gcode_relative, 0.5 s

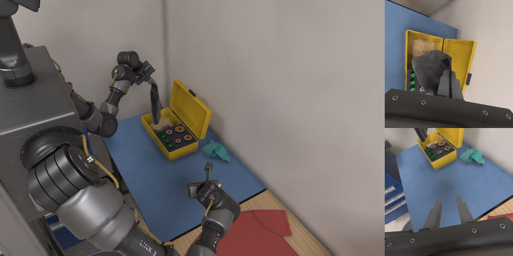R 486 -116 202, 26 70 -67, 94 -35 0, 33. L 571 461 324, 57 11 -81, 82 -7 57, 2. Base. Camera 88 -672 1072, 41 64 -65, 85 -52 3

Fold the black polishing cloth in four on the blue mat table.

T2 G91 G1 X-5.6 Y8.4 Z-4.5 A-1.8 B1.4 C9.1 S5.1
